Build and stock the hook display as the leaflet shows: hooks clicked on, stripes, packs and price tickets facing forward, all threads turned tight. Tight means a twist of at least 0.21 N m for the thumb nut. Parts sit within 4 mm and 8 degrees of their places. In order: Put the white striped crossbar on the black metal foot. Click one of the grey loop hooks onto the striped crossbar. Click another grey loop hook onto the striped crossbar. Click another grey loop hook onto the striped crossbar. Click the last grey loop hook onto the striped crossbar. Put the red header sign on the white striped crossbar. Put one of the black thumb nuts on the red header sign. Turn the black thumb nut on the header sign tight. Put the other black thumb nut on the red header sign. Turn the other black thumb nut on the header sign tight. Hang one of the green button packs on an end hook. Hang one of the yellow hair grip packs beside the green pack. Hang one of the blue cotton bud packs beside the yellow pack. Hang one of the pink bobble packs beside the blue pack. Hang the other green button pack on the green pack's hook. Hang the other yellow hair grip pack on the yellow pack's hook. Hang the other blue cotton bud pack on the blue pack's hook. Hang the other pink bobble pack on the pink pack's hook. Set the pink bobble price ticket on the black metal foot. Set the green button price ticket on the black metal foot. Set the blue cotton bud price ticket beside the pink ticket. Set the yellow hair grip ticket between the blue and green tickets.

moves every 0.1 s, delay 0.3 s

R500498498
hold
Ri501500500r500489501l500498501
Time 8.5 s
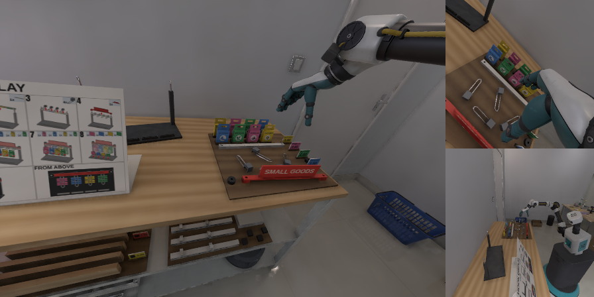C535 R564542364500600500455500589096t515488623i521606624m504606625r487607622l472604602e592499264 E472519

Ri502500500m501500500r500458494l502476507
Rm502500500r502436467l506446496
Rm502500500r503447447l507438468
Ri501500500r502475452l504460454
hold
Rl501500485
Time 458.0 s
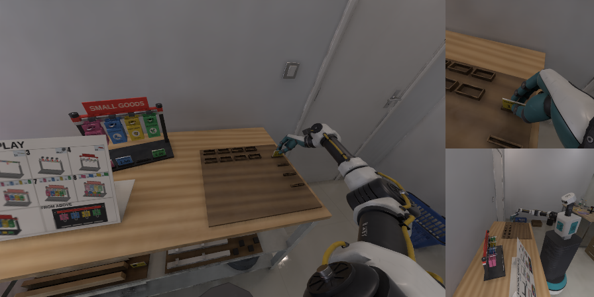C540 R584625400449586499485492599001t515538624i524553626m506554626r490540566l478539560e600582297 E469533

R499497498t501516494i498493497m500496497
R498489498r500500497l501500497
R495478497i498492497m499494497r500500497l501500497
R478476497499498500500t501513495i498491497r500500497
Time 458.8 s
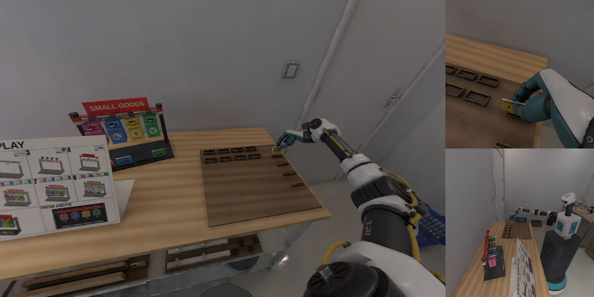C540 R575618400449586496482494598000t515539624i524552626m506553625r490540561l479540555e600581298 E469533

R431492492498494501500
R434494490499495501500
R434495489499496501500t502514495r499501499l500501498
R434495489499496500500
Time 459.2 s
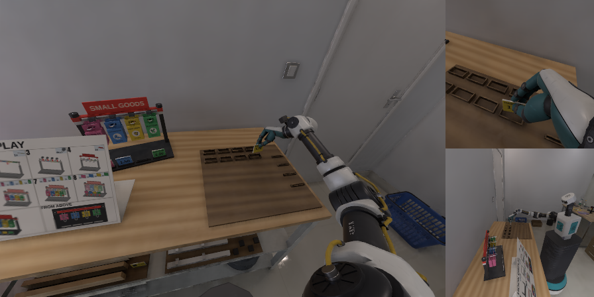C540 R547615398449585488474498596000t515539624i524552626m506553625r491541558l479540553e591592302 E469533

R432495488499496500500
R433495487499496501500r500501499
R434495486499497501500
R435495486499497500500
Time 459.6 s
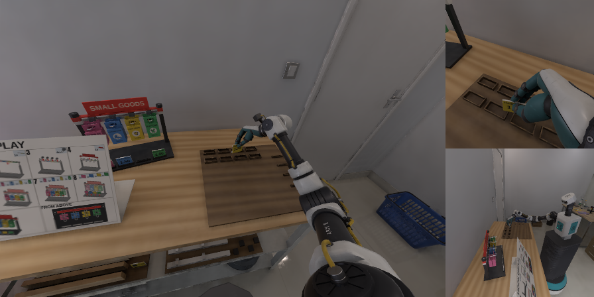C540 R520614394450585483468500595000t515539624i524552626m506553625r490542557l478541551e572605307 E469533

R433495485500497500500
R434495484500498500500
R435495483500498500500
R435495483500498500500
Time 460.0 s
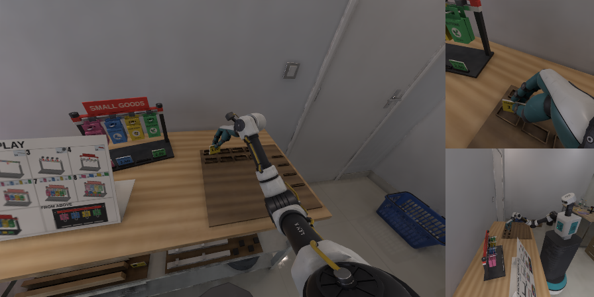C540 R492612389450584480464501593000t515539624i524552626m506553625r490542556l478541551e547613309 E469533

R435496483
R435496483500499500500
R434496483
R435498485501499500500
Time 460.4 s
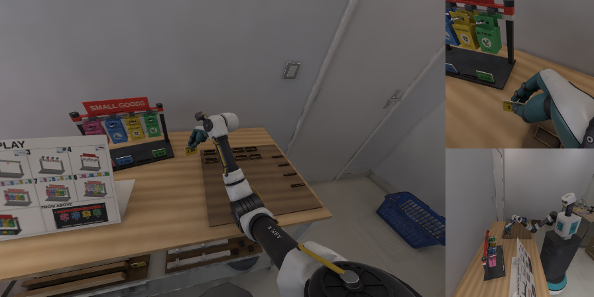C540 R464611382450584479462501592000t515539624i524552626m506553625r490542556l478541551e520614306 E469533

R433499487502499500500
R437502494504500499500
R440504501505501499500
R452508508505502500500
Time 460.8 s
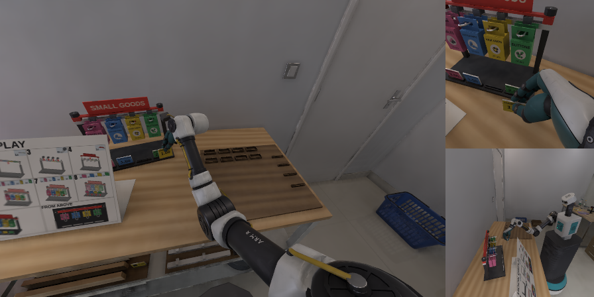C540 R437611376451584478460501592000t515539624i524552626m506553625r490542556l478541551e498608299 E469533

R462510514506503500500
R478513512505503500500
R491514506
R499512502
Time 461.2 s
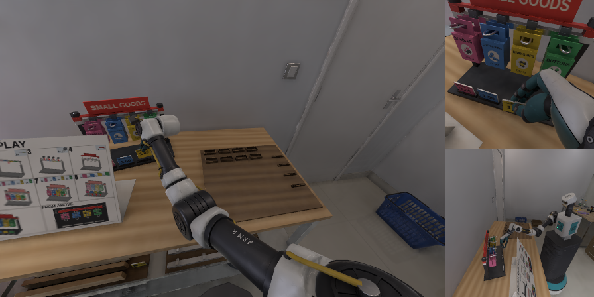C540 R415615380452586485462495592000t515539624i524552626m506553625r490542556l478541551e486597298 E469533

hold
hold
hold
hold
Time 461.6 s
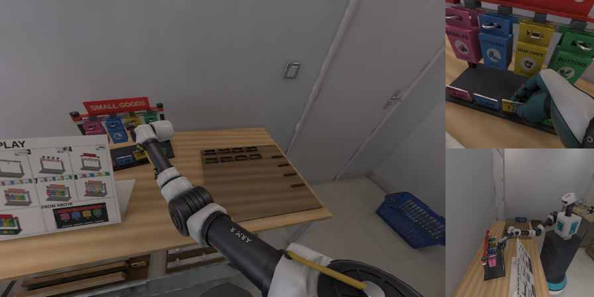C540 R413619382451586487463493593000t515539624i524552626m506553625r490542556l478541551e486596298 E469533

hold
R501499500
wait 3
R500499499500503500500
R501500500499505501500
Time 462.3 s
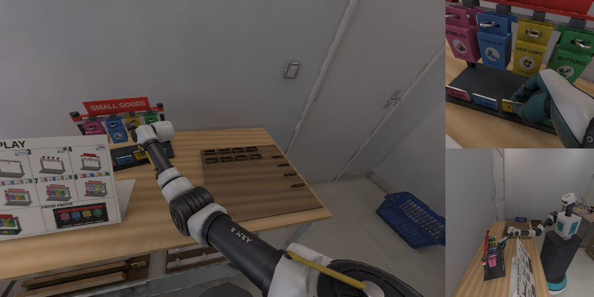C540 R413620382451586487463493593000t515539624i524552626m506553625r490542556l478541551e486596298 E469533

R501501499498505501500
R501501499499504501500
hold
hold
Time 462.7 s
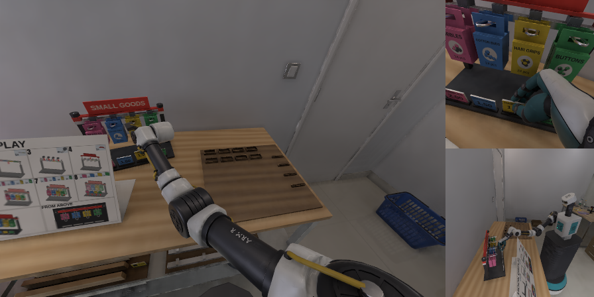C540 R413620383450586489468494595000t515539624i524552626m506553625r490542556l478541551e486597297 E469533

hold
hold
hold
R499498498
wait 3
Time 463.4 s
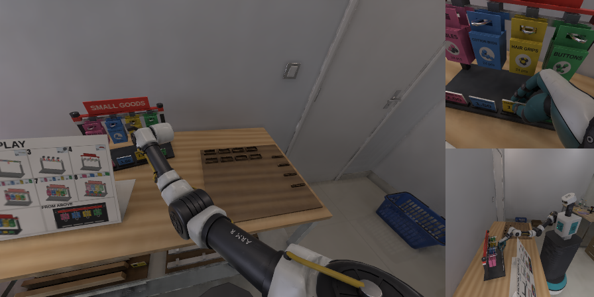C540 R413621383449585489470494595000t515539624i524552626m506553625r490542556l478541551e486598297 E469533

R500499498499500500500
hold
R500500498
R500501499
R500503498
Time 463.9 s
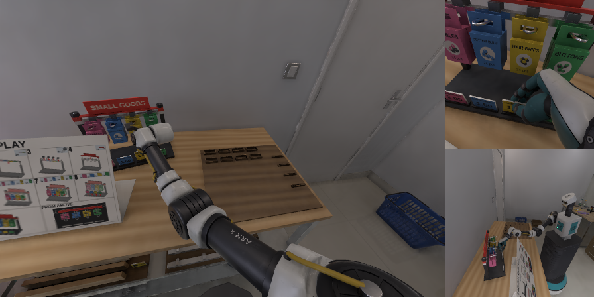C540 R413621382449585489470495595000t515539624i524552626m506553625r490542556l478541551e486598297 E469533

R500503498
R500504498
R500504499
R500503499
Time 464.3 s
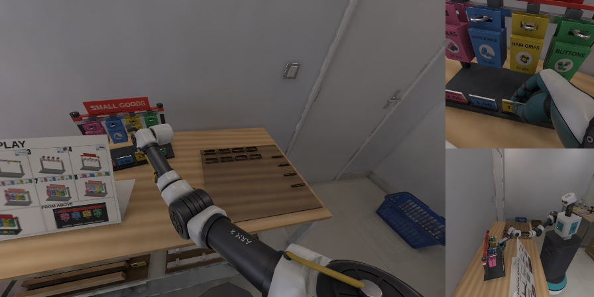C540 R413623382449585489470495595000t515539624i524552626m506553625r490542556l478541551e486598297 E469533

hold
hold
hold
Rt501507498i499496499m500497499
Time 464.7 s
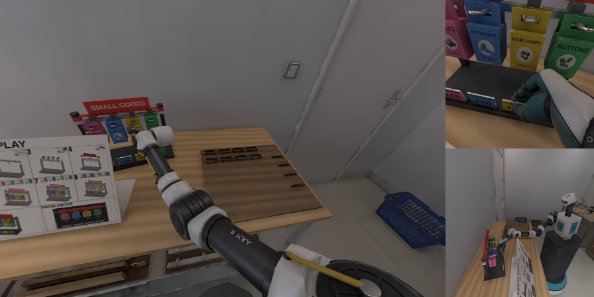C540 R413624383449585489470495595000t515539624i524552626m506553625r490542556l478541551e486598297 E469533

Rt499500500i500499500m500499500
Rt500498500i500502500m500502500
Rt500496500i501507501m500504500
Rt500490500i500513500m500511500r500499502l500499501
Rt500488500i500516500m500511500r500497503l500498505
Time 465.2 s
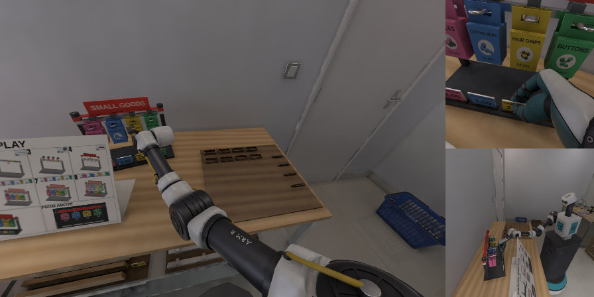C540 R413624383449585489470495595001t514537624i524552626m506554625r490542556l478541551e486598297 E469533

Rt500493500i499509499r500498506
hold
Rr500500503
Ri500499500r500500502l501500502
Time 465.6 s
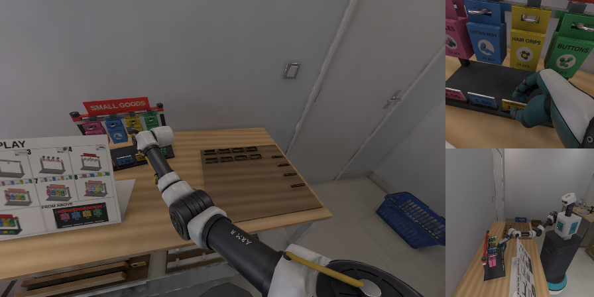C540 R413624383449585489470495595024t514527624i524567626m506565625r490540559l478539554e486598297 E469533

R500491498r500500502
R500479498r500500502
R508469496r500500502l500500502
R524467492r500500502
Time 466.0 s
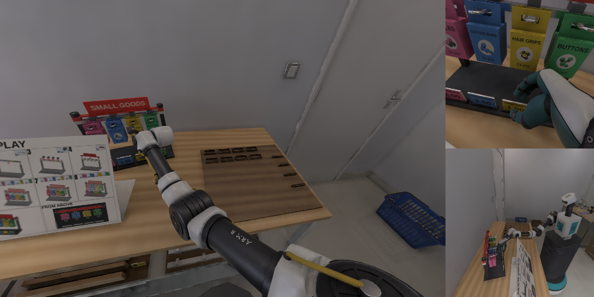C540 R413623382449585488470495595024t515527624i524566626m506566625r490540563l479539557e486598297 E469533

R538469488l500500502
R545470486499500500500
R546471485
R545472486
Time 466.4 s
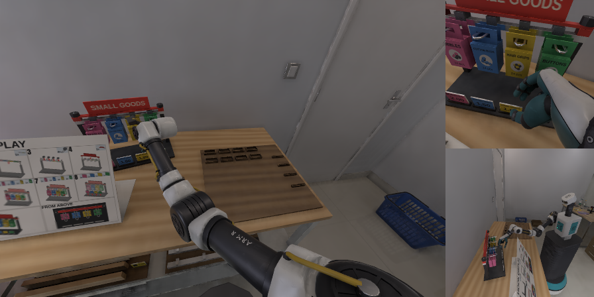C540 R422611380449585489470494595024t515527624i524566626m506566625r490540565l478539559e488602296 E469533

R540475487
R534478489
R523485492
hold
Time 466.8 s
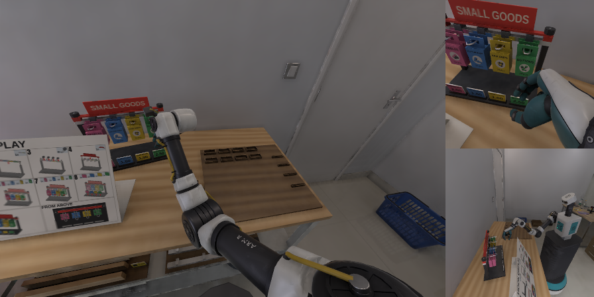C540 R440600374448585489471495595024t515527624i524566626m506566625r490540566l478539560e495609296 E469533

R502497498
hold
hold
hold
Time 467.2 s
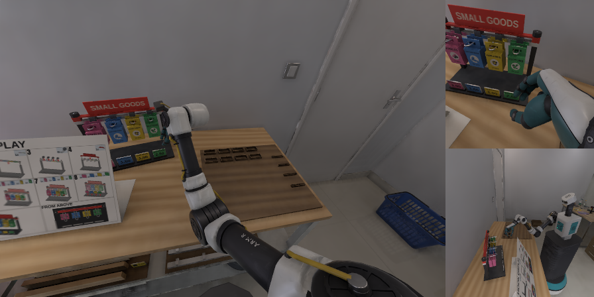C540 R446596373449585488470495595024t515527624i524566626m506566625r490540566l478539560e497610298 E469533

hold
hold
hold
hold
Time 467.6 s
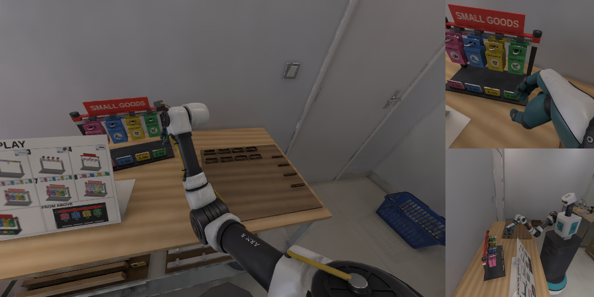C540 R446596373449585488470495595024t515527624i524566626m506566625r490540566l478539560e498609298 E469533

hold
hold
hold
hold
